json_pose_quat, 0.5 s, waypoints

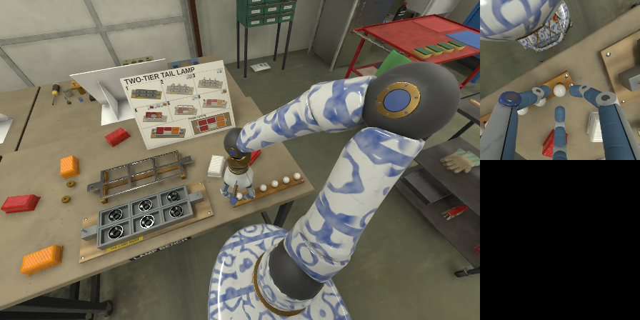R 342 47 924, 0 0 -100, 81 59 0, 36, tips 0 -26 146, 23 13 147, -22 13 146. Base. Camera 12 132 1548, 59 -16 -79, -26 -97 0
{"arm": {"position": [0.342, 0.047, 0.924], "rotation": [0.000, -0.451, -0.892, -0.002], "gripper": 0.036, "thumb": [0.000, -0.026, 0.146], "index": [0.023, 0.013, 0.147], "middle": [-0.022, 0.013, 0.146]}, "base": [0.000, 0.000, 0.000]}

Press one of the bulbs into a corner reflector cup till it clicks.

{"arm": {"position": [0.345, 0.045, 0.897], "thumb": [0.000, -0.026, 0.147], "middle": [-0.023, 0.013, 0.147]}}
